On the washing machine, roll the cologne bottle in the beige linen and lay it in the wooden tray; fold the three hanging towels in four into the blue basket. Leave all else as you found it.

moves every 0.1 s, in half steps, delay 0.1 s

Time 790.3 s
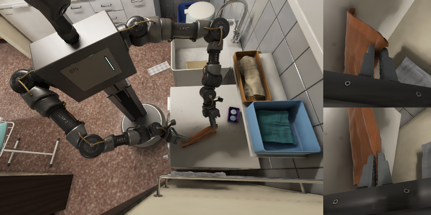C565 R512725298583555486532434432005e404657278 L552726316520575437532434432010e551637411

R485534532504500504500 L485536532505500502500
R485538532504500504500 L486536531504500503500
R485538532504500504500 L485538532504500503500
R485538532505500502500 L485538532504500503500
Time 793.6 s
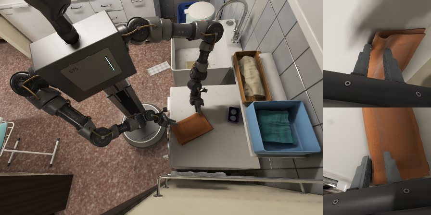C565 R496753332577563493536447424024e398682295 L536754350515584448536447423023e548645421

R491500518 L489498519
R490498521 L490498521
R490498521 L490498521500500500503
R491498522 L490498521
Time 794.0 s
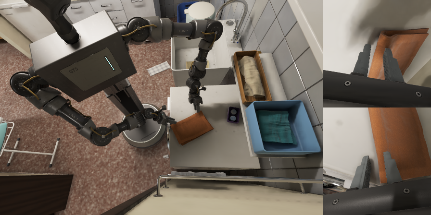C565 R494753335577563493536447424024e398683296 L534754354515584449536447423023e547645423

R490498521 L490498521
R491498518 L491498518
R490496516500500500503 L492496515
R494490514 L492490515
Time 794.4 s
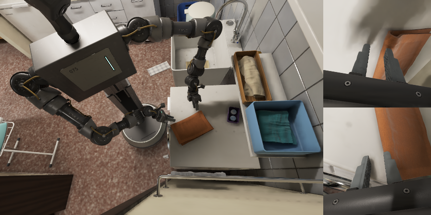C565 R493753339577563493536447424024e397684297 L533753357515584449536447423026e547644425

R494480514 L494480514
R495466512 L493468512
R494456510 L494456510500500500503
R494450510 L494450510
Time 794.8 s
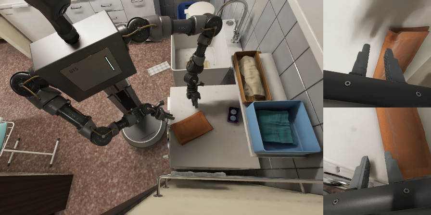C565 R491748342577563493536447424027e397684296 L531749360515584449536447423026e547642429

R495452509500500500503 L495450509
R496460506 L496460506
R500470504 L497472504
L498486501
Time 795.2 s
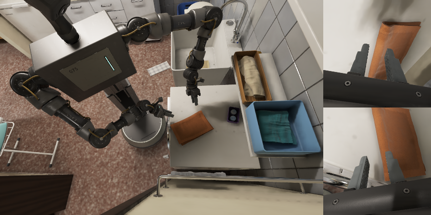C565 R490740343577563493536447424030e397682293 L530740362515585449536447423029e546635434

R500494500 L500494500
hold
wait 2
R500500500 L499500498500502500500
R500500500500498500503 L499500498501504497503
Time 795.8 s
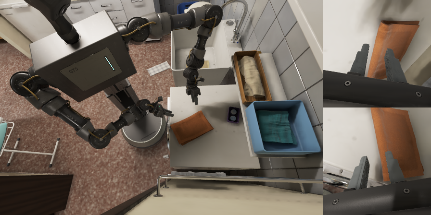C565 R490738343577563493536447424030e397682293 L530739362515585449536447423029e546634435

R501500497499496503500 L498498496502506495500
R501498493497494504500 L497498495501510493504
R499498489496492504500 L496498493503512492500
R498498487493492504500 L496498493504516489500
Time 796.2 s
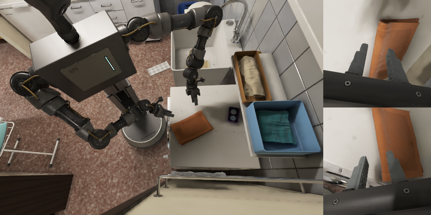C565 R491738343577564494539446425033e397681292 L530739361515584448531447421033e546634435

R500498487492490506500 L496498491505518487500
R502496486490488507503 L494498492506522486500
R501496484490486507500 L493498490505524484500
R501498484490484507500 L492496488505526482504
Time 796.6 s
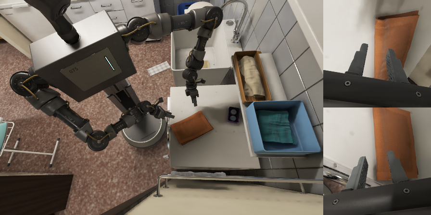C565 R491738340574567496546444431036e397680290 L529739359516585450515447416033e546635434

R500496482491484509500 L491496487506526481500
R499496480489482510500 L491496487506528481500
R501496479487482511500 L493496486507530479500
R501498479487482509503e515470486 L493498486507532479500
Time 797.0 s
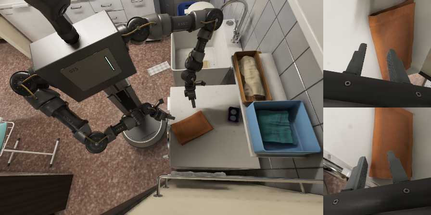C565 R491737337571571499557442441036e397677287 L528738357517585450493450414037e547636432

R501496479487482509500 L492496484507532479500
R500496478487480511503 L492496484507532479503e505504479
R500496478487480511500 L492496484506532477500
R501496475487480511500 L491496482506534477504
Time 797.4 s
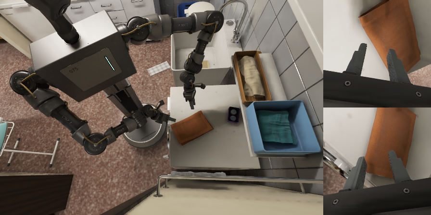C565 R491736332566575501567442454040e400671284 L527737354519585450468457415037e547638429

R499496476487480511500 L490496485508534476500
R501494475486480512503 L490496485508532476500
R500496478486480512500 L492496484506532477500
R501496479487482511500 L492496484507532479503
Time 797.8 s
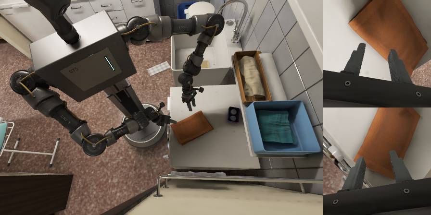C565 R491736328560580503577443469043e403665282 L525737351521584450444468423041e548639426

R499496480489482510500 L492496484507532479500
R501496479488482508500 L491496487507530479500
R498496479488484508500 L492496488506528481500
R499496480488484508503 L492496488505526484500
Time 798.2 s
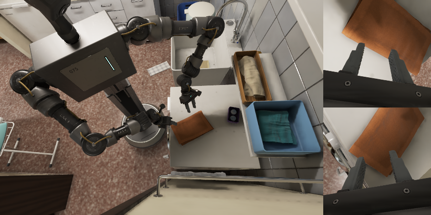C565 R491735324555584503583446484043e406660282 L523736348523583449425481436044e548641423

R500496482490486507500 L494496487505524484500
R501496484490486507504 L494498487505522484503
R500498487492488506500 L495498489504520485500
R500498487492490506500 L496498491503518487504
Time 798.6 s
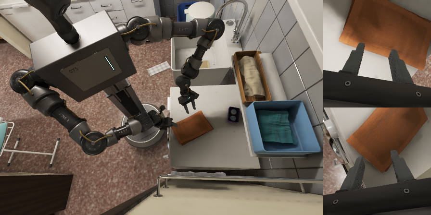C565 R491734320550586503586450495047e408656281 L522736346523583449415492449045e548642421

R499498489494492505500 L496498493504514489500
R500498491496494504503 L497498495503512492500
R500498496497494504500 L496498496502508495500
R500498496 L496500497501506497500
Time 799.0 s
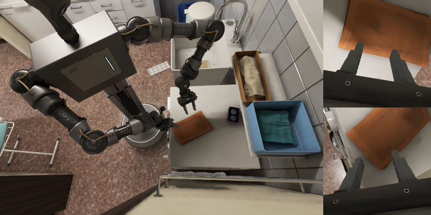C565 R492734318547588502588453502050e410653282 L522735344524582448410499457048e548643420

hold
L500500500
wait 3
R497500499 L499500498 B500500501
L498500496 B500500502
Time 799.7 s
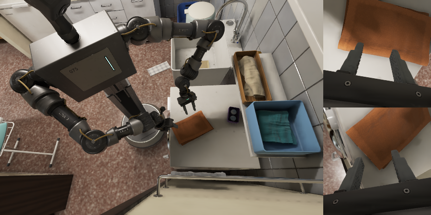C565 R492734318547588502588453503050e411652282 L521735344524582448409500458048e548643420

R496500497 B500500504
R498500496 L498498496 B500500505
R497500495500502500500 L497498495500502500500 B500500506
R496500495 L496498491 B500500507
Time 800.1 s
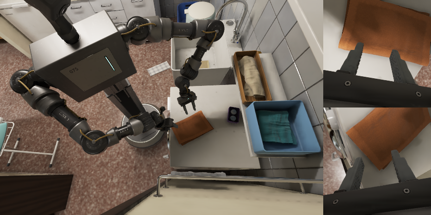C565 R492734318547588502588453504050e411652282 L522735345524582448409500458048e548643421

R494500492500502500500 L497500488500502500500 B500500509
R493500490500502500500 L496500486500502500500 B500500510
R492500488500504500500 L495500485500504500500 B500500511
R490500487500504500500 L494500483500504500500 B500500512
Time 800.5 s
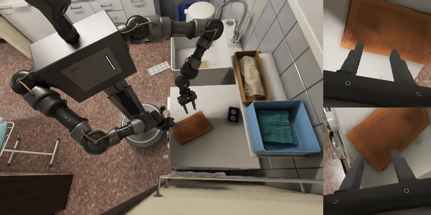C565 R492734319547588503588453505050e413653281 L522735346525582448410500457048e548644423

R489500485500504500500 L494500481500504500500e505500476 B500500513
R488498483500506500500 L491500480500506500500 B500500514
R487498479500506500500 L492498475500506500500 B500500515
R485500478500506500500 L491500473500506500500 B500500516
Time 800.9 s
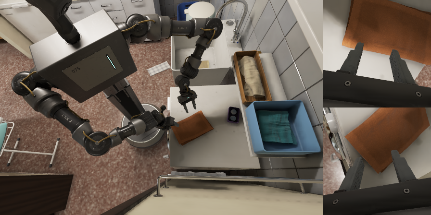C565 R493734320547588503588453505050e415653280 L522735347525582448410500456048e547644425

R485500478500506500500e487494484 L491500471500506500500 B500500517
R483500479500506500500 L489500472500506500500 B500500518
R482500475500508500500 L488498468500508500500 B500500519
R481502475500508500500 L488500466500508500500 B500500520
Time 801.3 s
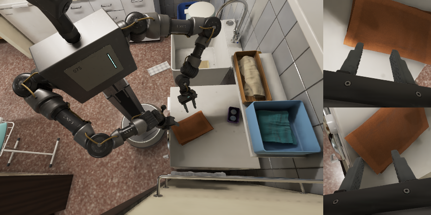C565 R494734321547588504588453506050e418652278 L523735348525582449410500455048e546645428

R480500473500508500500 L490500463500508500500 B500500521
R480500471500508500500 L488500464500508500500 B500500521
R481500470500508500500 L488498462500508500500 B500500521
R479500469500508500500 L486498458500508500500 B500500522
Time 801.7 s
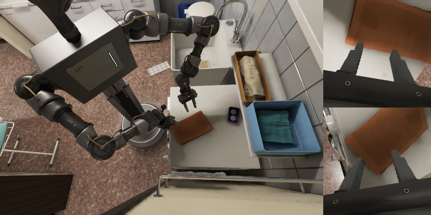C565 R494734322547588504588453506050e421652275 L523735349526582449411500455048e544646431

R479500468500510500500 L487500458500510500500 B500500523
R477500467500510500500 L485500458500510500500 B500500524
R478500468500510500500 L486500458500510500500 B500500525
R476500466498510500500 L486498456500510500500 B500500525
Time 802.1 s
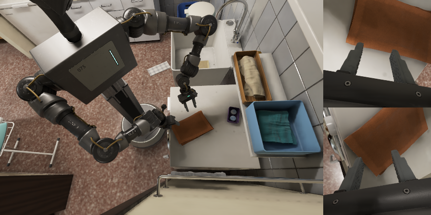C565 R494734322547588504588453507050e424653273 L523735350526582449411500455048e542647433

R477500464498510500500 L485500454500510500500 B500500525
R475500462500510500500e479494471 L485500450500510500500 B500500525
R476500461500510500500 L484500450500510500500e508500446 B500500525
R474500461500510500500 L485498450500510500500e507500447 B500500526
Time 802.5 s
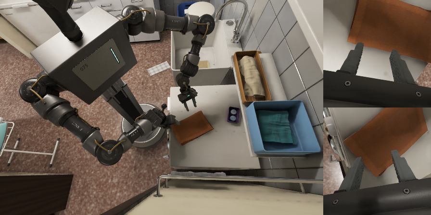C565 R495734323547588504588453508050e428653270 L523735350526582449411500454048e539649436

R473500463500510500500 L484498452500512500500 B500500526
R474500462500512500500 L483500453500512500500 B500500526
R475500462500512500500 L486500451500512500500 B500500526
R475500461500512500500 L485500451500510500500 B500500526
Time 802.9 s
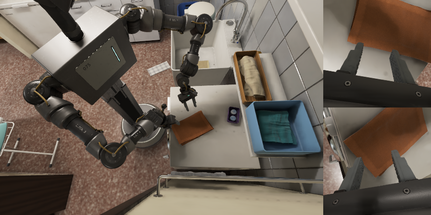C565 R495734323547588504588453508050e433652267 L523735351526582449411500454048e537649437

R474500461500510500500 L484500449500510500500 B500500526
R473500461500510500500 L483500450500510500500 B500500526
R474500462500510500500 L484498450500512500500 B500500526
R474500462500512500500 L485498450500512500500 B500500525
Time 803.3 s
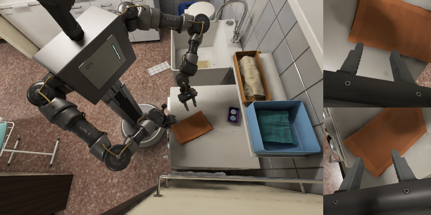C565 R495734323547588504588453508050e437653265 L523735351527582449412500453048e534650439

R475500461500512500500 L486498450500512500500 B500500525
R474500461500512500500e479492475 L486500451500510500500e502498450 B500500525
R475500462500510500500 L485500453500510500500 B500500524
R475500464500510500500 L484500452500510500500 B500500523
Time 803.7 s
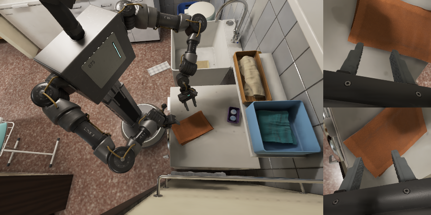C565 R495734323547588504588453508050e441653263 L524735351526582449411500454048e530651441

R476500463500510502500 L483500452500512500500 B500500523
R476500465500510500500 L485498454500510500500 B500500523
R479500465500510500500 L488498456500510500500 B500500522
R477500466500510500500 L488500458500510500500 B500500521
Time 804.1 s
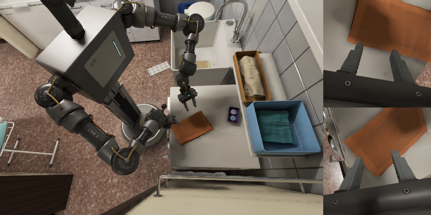C565 R495734323547588504588453508050e446652261 L523735350526582449411500454048e527651441

R477500468500510500500 L487500457500510500500 B500500521
R478500467500510500500 L487500459500508500500 B500500520
R480500469500510500500 L486498458500508500500 B500500519
R482500469500508500500 L488500463500508500500 B500500517
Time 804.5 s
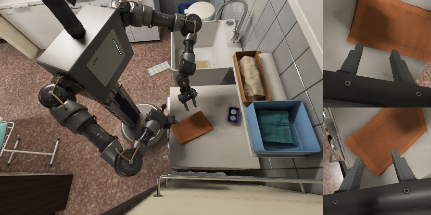C565 R494734323547588504588453507050e449652260 L523735350526582449411500454048e524652442

R482500473500508500500 L488500462500508500500 B500500517
R482500471500508500500 L490500465500508500500 B500500516
R482498475500508500500 L490498466500508500500 B500500515
R484500475500506500500e490490485 L490498468500508500500 B500500514
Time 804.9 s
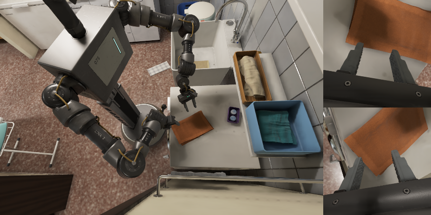C565 R494734322547588504588453507050e452652259 L523735349526582449411500454048e521652442

R484500477500506500500e491490487 L490498470500506500500 B500500513
R485500479500506500500e489496488 L491500472500506500500 B500500512
R487500481499506502500 L491500474500506500500 B500500510
R487500481500506500500 L493500477500506500500 B500500510
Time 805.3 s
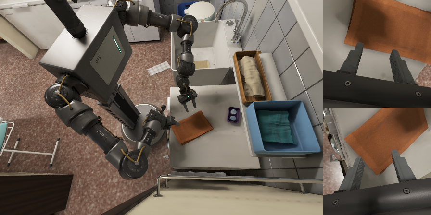C565 R494734321547588504588453506050e454651258 L523735348525582449411500455048e519653442

R488500484500504500500 L492500479 B500500508
R490500486500504500500 L495500482501504498500 B500500507
R492500487 L495500484500504500500 B500500506
R493500489500504500500 L494500485500504500500 B500500505
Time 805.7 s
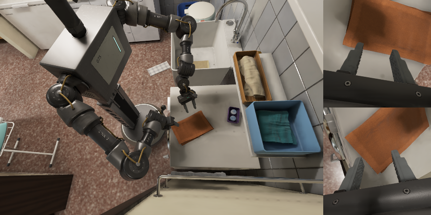C565 R493734320547588503588453505050e455651257 L523735347525582449410500456048e517653441

R493500491 L496500488 B500500504
R494500492 L495500490500502500500
R496500492500502500500 L496500492
R496500494 L496498492500502500500
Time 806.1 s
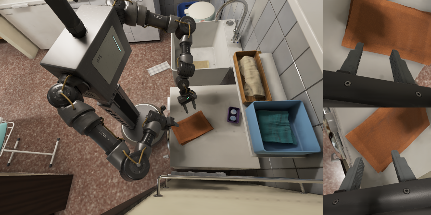C565 R493734320547588503588453505050e455651257 L522735346525582448410500456048e516653440

hold
R497500497
L500500500
hold
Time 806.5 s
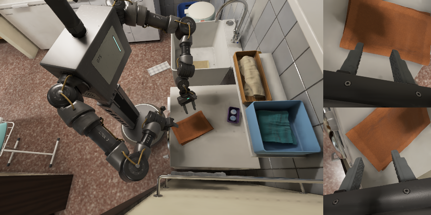C565 R492734319547588503588453504050e455651256 L522735345524582448410500457048e516653439

hold
E495500
E474502
E442505
E408508
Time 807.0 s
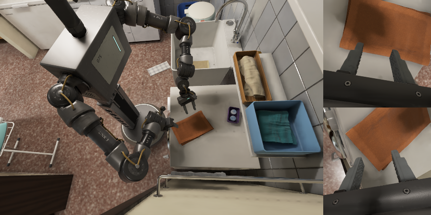C565 R492734319547588503588453504050e454651256 L522735345524582448410500457048e516653439

E385509
E378510
E392509
E422507
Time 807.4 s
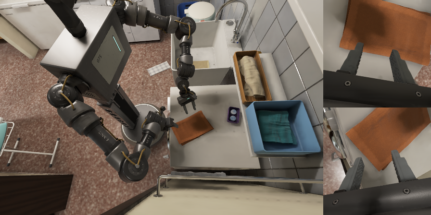C565 R492734319547588503588453504050e454651256 L522735345524582448410500457048e516653439

hold
hold
hold
hold
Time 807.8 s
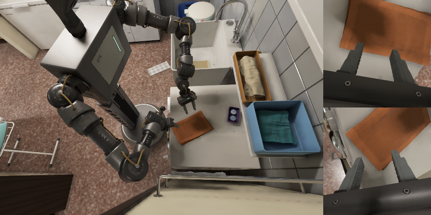C565 R492734319547588503588453504050e454651256 L522735345524582448410500457048e516653439

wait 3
R502500499 L500500500500500500503
R508502499499498503503 L499500498500500500504
R514504499500496504500 L499502496
R521504498498494507504 L500504494
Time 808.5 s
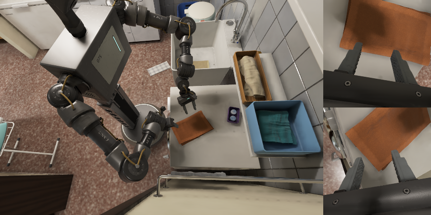C565 R492734318546589503588454505050e455651256 L522735345524582448410500457052e516653439

R528506495497492510500 L499506492
R535506495498490512500 L498506490500500500503
R539510495497490514500 L498506490
R542510496497488514503 L500508489
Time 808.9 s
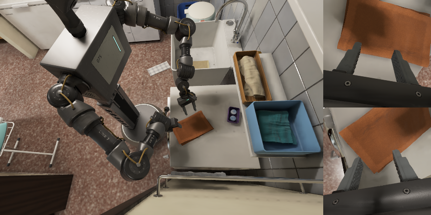C565 R498736318541591504591459510054e457649257 L522736344524582448410500457055e516654437

R546512497498488516500 L499510487
R549514493496486517500 L499510487500502500503
R549514493496486517500 L497510486
R551514493496486517500 L499512487
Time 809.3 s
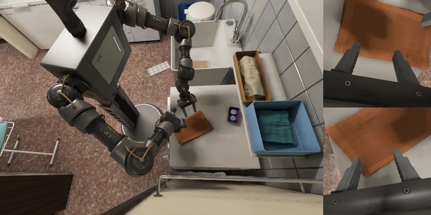C565 R506738317531595505593469518057e462647261 L521738341524582448409500458058e515655435

R551514493496486517500 L497514488
R550516495496486517504 L497512488500500500503
R546516497496486517500 L497512488
R543516496496488517505 L498514490
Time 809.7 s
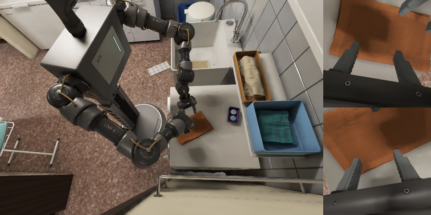C565 R516741316519598505594480528057e468646270 L521740339524582448409500458061e514657432

R541516495497490514500 L499516492
R537516496496490512500 L499516492
R531518496496490510500 L500514494
R525518499497492508500 L500516496499500498503
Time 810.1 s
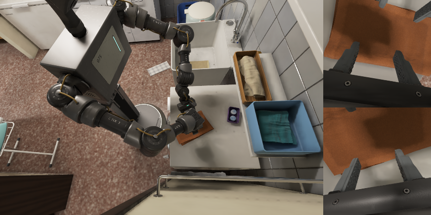C565 R524744315509600504593491535062e474646281 L521743337524582448409500458061e513659430

R522520500497494508500 L500518500
R517524500496496506500 L498524501
R515526500498496505500 L500526500
R513530499498496505500 L498530501
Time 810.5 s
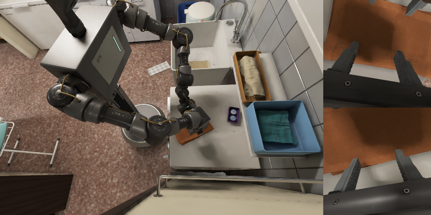C565 R529748315503600502592497540062e478648293 L521747336524582448409500458064e512661429

R511530500 L500528500
R507526502496498501500 L500526500
R503522501498500501500 L500522500
R503518501 L497518499
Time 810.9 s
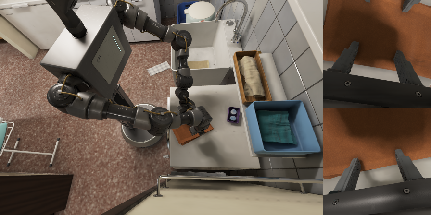C565 R531754314500600501591500542062e479652303 L521752336524582448409500458064e510664428

R500516500500500500500 L500516500
R499514498 L500514500
R500510500 L500512500
R500508500
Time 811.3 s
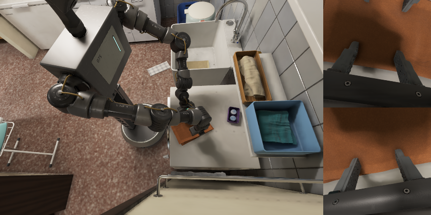C565 R531757315500600500591500542062e479655308 L521756336524582448409500458064e508666427

L498506501
hold
L500504500501500502500
hold
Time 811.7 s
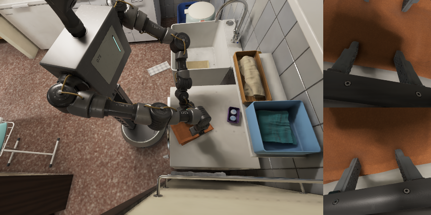C565 R531758315500600500591500542062e479656310 L521756336525582448409501458064e508667427

hold
R500504500500500500496 L500504500500500500496
hold
hold
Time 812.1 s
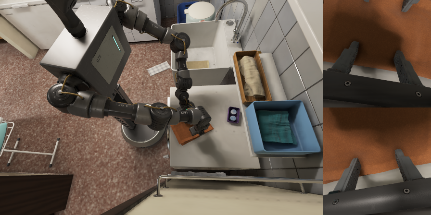C565 R531757315500600500591500542062e479656310 L521756336524582448409500458064e508667427

R499506498500500500496 L501504502501500502496
hold
R499504498500500500496 L501504502502500499496
L500504500502500499500
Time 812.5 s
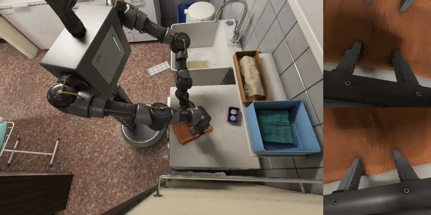C565 R531758315500600500591500542051e479656309 L521756336524582447409500458052e508667428

R499504498500500500496 L500504500500500500496
hold
R499504498500500500496 L501504502501500502496
hold
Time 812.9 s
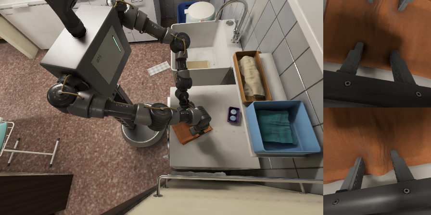C565 R531757315500600500591500542043e479656309 L521756336524581447409500458045e508667428

R500506500500500500496 L500504500502500499496
hold
R499504498501500502496 L500504500500500500496
hold
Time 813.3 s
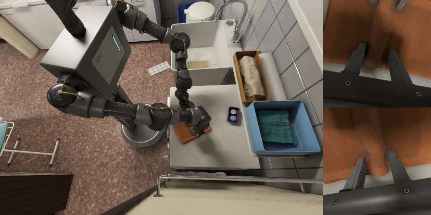C565 R531758315500600500591500542036e479656309 L521756336525582448409500458037e508667427

R499506498500500500496 L501504502501500502496
hold
R499504498500500500496 L500504500502500499496
hold
